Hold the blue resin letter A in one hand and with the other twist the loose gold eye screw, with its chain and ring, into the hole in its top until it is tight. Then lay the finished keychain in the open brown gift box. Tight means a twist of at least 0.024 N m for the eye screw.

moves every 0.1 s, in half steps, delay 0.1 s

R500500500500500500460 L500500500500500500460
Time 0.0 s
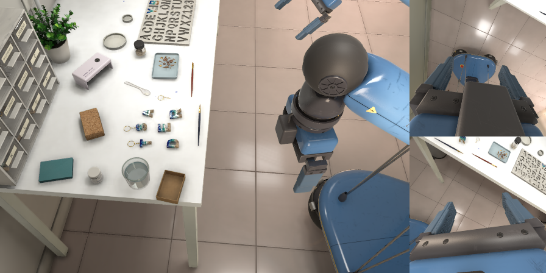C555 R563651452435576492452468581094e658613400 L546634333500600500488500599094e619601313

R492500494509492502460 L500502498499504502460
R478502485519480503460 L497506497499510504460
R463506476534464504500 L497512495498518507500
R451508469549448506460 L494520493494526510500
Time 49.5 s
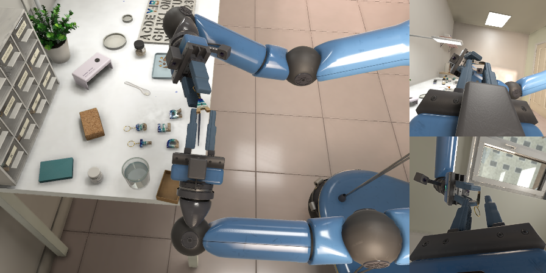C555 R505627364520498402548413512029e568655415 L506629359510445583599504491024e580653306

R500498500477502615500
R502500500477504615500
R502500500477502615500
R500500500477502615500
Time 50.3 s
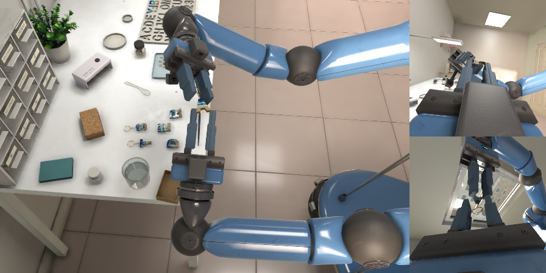C555 R504627364520498402565575512029e568654415 L506629359510445583599504491024e580653306

R502500500476502613500
R500500500477502615500
R500498500477502609500
R500498500485502572500
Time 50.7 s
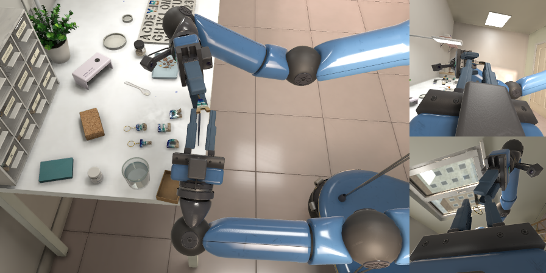C555 R504627364521498402487599496029e568654415 L506629359510445583599504491024e580653306

hold
R502500500499500504500
hold
R500500500500500500470
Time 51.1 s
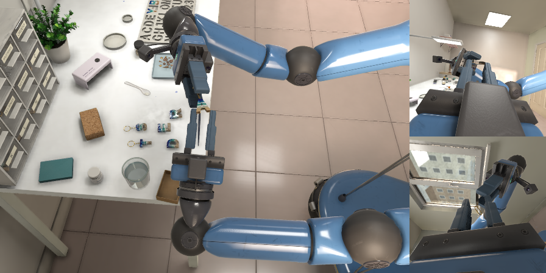C555 R505628364520498402475596493029e568655415 L506629359510445583599504491024e580653306

hold
hold
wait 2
R502498500
R501498498501500494500
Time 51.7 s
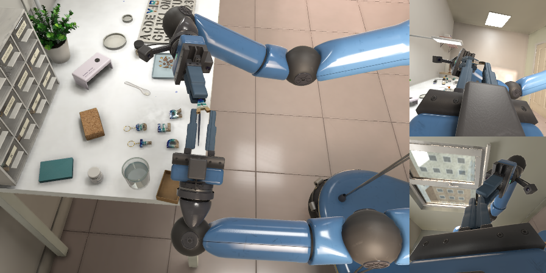C555 R504627364520498402475596493003e568654415 L506629359510445583599504491024e580653305

R501500498508500459500
R502500500517498420500
R502500500520498398500
R502500500521498394500
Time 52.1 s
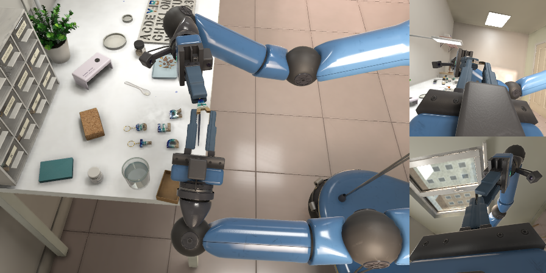C555 R504627364520498402506600499002e568655415 L506629359510445583599504491024e580652305

R501500498523498393500
R501500498523496393500
R501498498521496394500
R500500498521498394500
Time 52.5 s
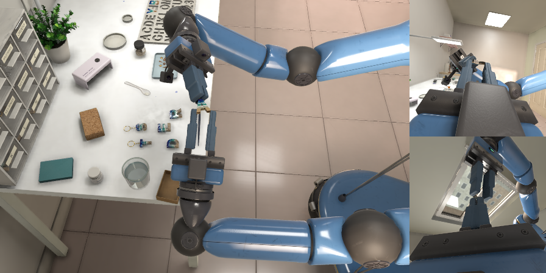C555 R505627364520498402582555516002e568655415 L506629359510445583599504491024e580652305

R500500500523498393500
R502500500523498393500
R502498500521498394500
R501498498521498394500
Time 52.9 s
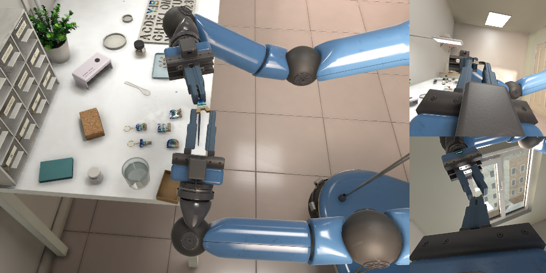C555 R504627364520498402597486520002e568655415 L506629359510445583599504491024e580653306

R500500498521498394500
R500500498523498393500
R502500500523498393500
R502498500521498394500
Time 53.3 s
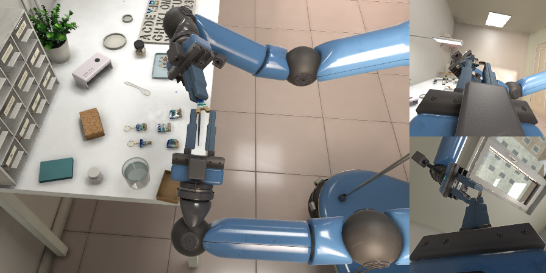C555 R504627364520498402547412511002e568655415 L506629359510445583599504491024e580653306

R500500500521498394500
R500500498521498394500
R501500498521498394500
R502500500521498394500
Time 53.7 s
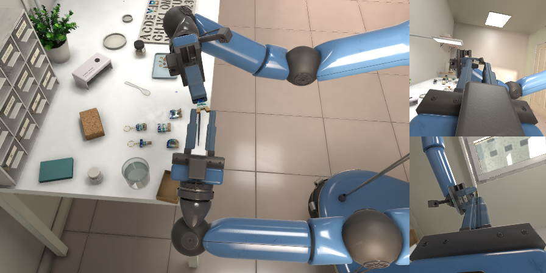C555 R504627364520498402478402498002e568655415 L506629359510445583599504491024e580653306

R502500500522498396500
R500498500522498396500
R500500498523498393500
R500500498523498391500
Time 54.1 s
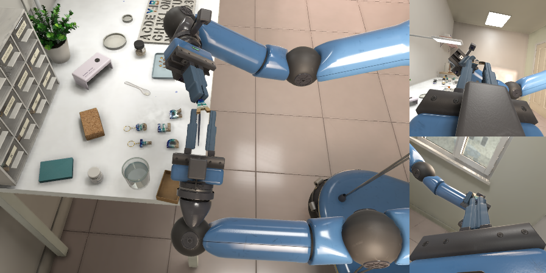C555 R505627364520498402416449484002e568655415 L506629359510445583599504491024e580653306

R502500500521498394500
R502500500521498394500
R502500500521498394500
R500500500520498398500
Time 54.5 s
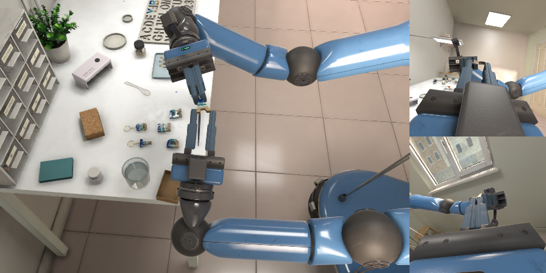C555 R505627364520498402406529480002e568655415 L506629359510445583599504491024e580653305

R500500500515498435500
R502498500506498476500
hold
hold
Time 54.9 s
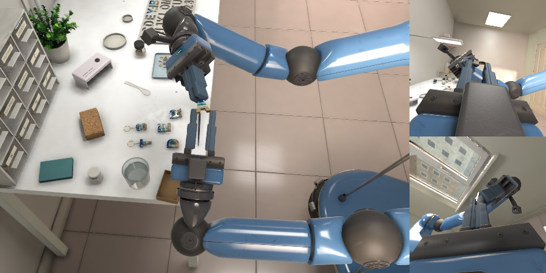C555 R505627364520498402432572484002e568655415 L506629359510445583599504491024e580653306

R500500498500500500527
hold
hold
hold
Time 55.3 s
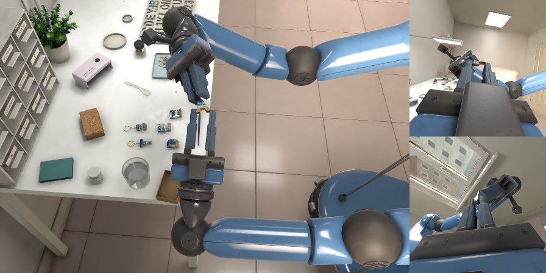C555 R504627364521498402433572484018e568654415 L506629359510445583599504491024e580652305

hold
hold
R500498502499500506500
R500498502490502544500
R502498500481502589500
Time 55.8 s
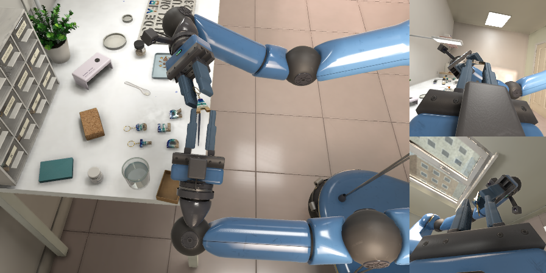C555 R504627364521498402431571484029e568654415 L506629359510445583599504491024e580653306

R502500500478502611500
R500500500476502613500
R500500500476502613500
R502498500477502615500
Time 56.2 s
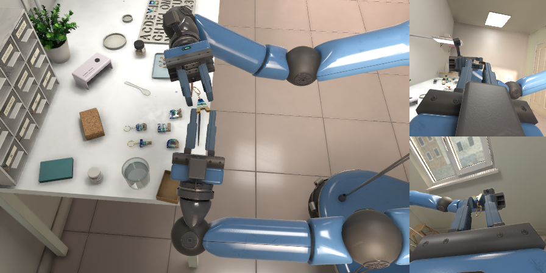C555 R504627364520498402402502480029e568655415 L506629359510445583599504491024e580653306

R502498500477502615500
R500500500477502615500
R500500500475502615500
R500498500475502615500
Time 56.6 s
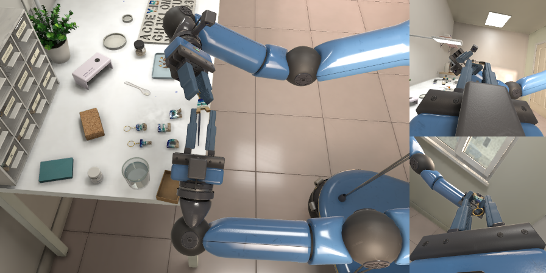C555 R505627364520499402437423488029e568655415 L506629359510445583599504491024e580653306

R500500500476502613500
R502500500477502615500
R502498500477502615500
R500498500477502615500
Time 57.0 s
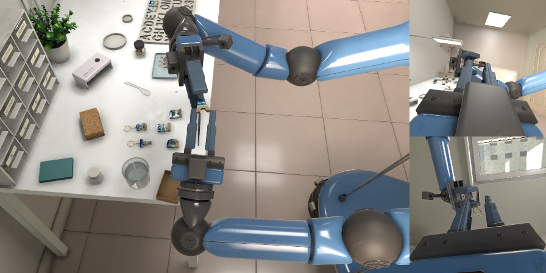C555 R505627364520498402518402506029e568655415 L506629359510445583599504491024e580653306

R500500500477502615500
R502500500477502615500
R502498500476502613500
R500498500476502613500
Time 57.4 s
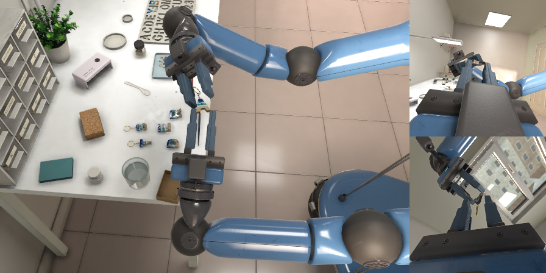C555 R505627364520498402586453519029e568655415 L506629359510445583599504491024e580653306

R500500500475502615500
R500500500475502615500
R500500500477502615500
R502498500477504615500
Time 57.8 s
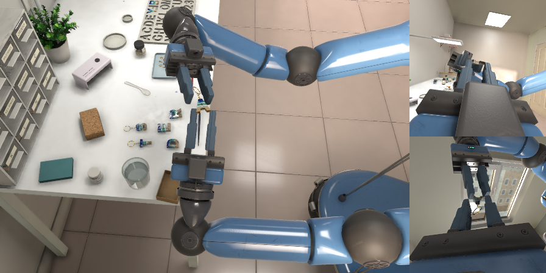C555 R505628364521498402590539518029e568655415 L506629359510445583599504491024e580653306

R502498500477504615500
R500500500477502615500
R500500500477502615500
R500500500477502609500
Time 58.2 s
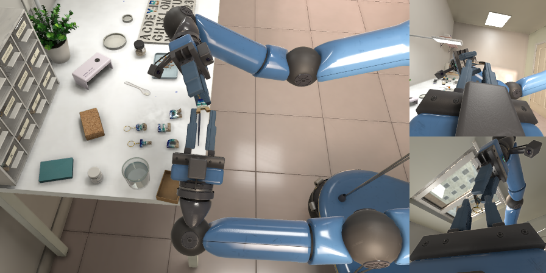C555 R505627364520498402527596504029e568655415 L506629359510445583599504491024e580653306

R500498500485500572500
R502498500494500526500
hold
hold
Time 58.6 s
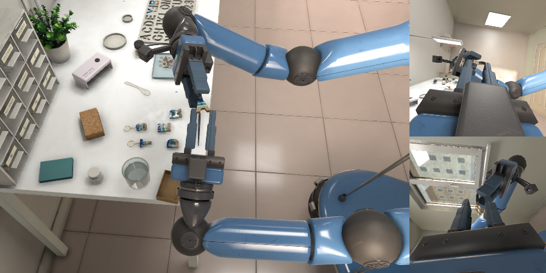C555 R505627364520498402474596493029e568655415 L506629359510445583599504491024e580653306

R500500500500500500470
hold
hold
R500498500
hold
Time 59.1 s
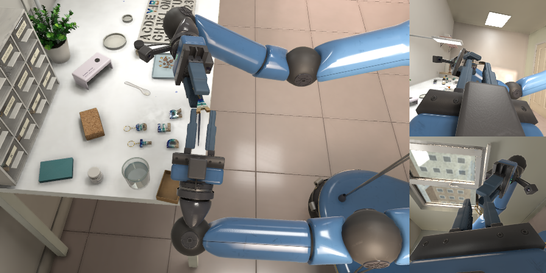C555 R505627364520498402474596493018e568655415 L506629359510445583599504491024e580653306

hold
hold
hold
R501500498501500496500
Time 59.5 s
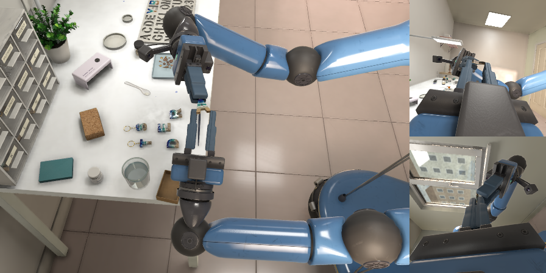C555 R504627364520498402475596493003e568655415 L506629359510445583599504491024e580653305

R501500498508500459500
R501500498517498418500
R502500500522498398500
R502500500523498393500
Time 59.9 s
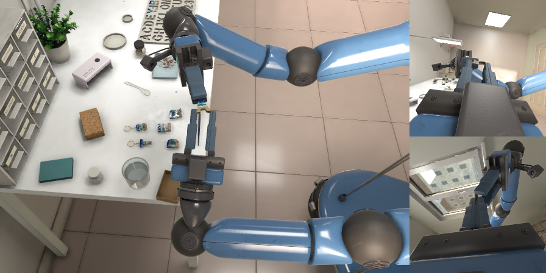C555 R505627364520498402525597503002e568655415 L506629359510445583599504491024e580653305

R501500498521498394500
R501500498521498394500
R500500498521498394500
R500500498523498393500
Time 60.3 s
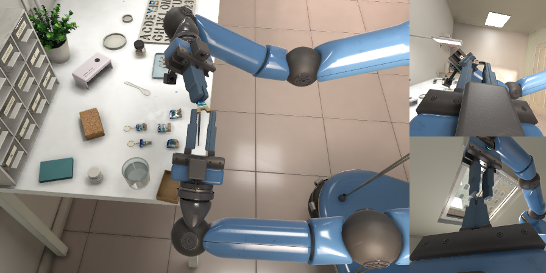C555 R505627364520498402582556515002e568655415 L506629359510445583599504490024e580652305

R502500500523498393500
R502498500523498393500
R501500498521498394500
R501500498521496394500
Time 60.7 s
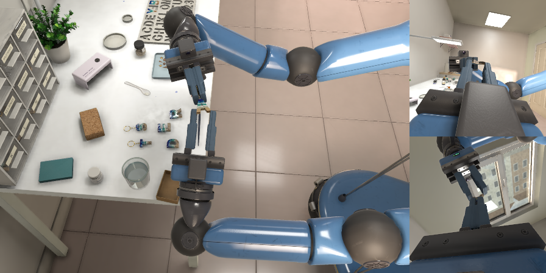C555 R505627364520498402595476520002e568655415 L506629359510445583599504491024e580653306

R501500498521496394500
R500498498523498393500
R502498500523498393500
R502498500521498394500
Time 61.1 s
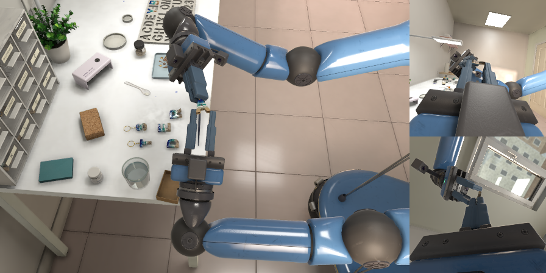C555 R504627364520498402547413511002e568655415 L506629359510445583599504491024e580653305

R500500498521498394500
R500500498521498394500
R501500498521498394500
R502500500521498394500
